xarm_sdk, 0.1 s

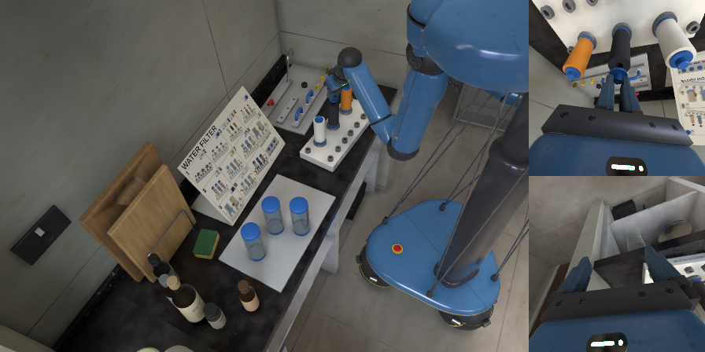R 355 -82 868, 27 13 -95, -43 90 0, 94. L 460 248 970, 39 3 -92, -8 100 0, 15. Base. Camera -513 856 1988, 59 -17 -79, -44 -89 -13
right.set_servo_cartesian([354.9, -82.2, 867.9, -180.0, 17.4, -154.2])
right.set_gripper_position(850)
left.set_servo_cartesian([460.5, 248.4, 970.2, -179.9, 23.1, -175.5])
left.set_gripper_position(132)
base.move(0.0, 0.0, 0.0)

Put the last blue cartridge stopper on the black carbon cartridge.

right.set_servo_cartesian([355.2, -82.0, 868.1, -180.0, 17.4, -154.2])
left.set_servo_cartesian([462.1, 248.7, 966.5, -179.9, 23.1, -175.5])
left.set_gripper_position(0)
base.move(0.0, 0.1, 0.0)
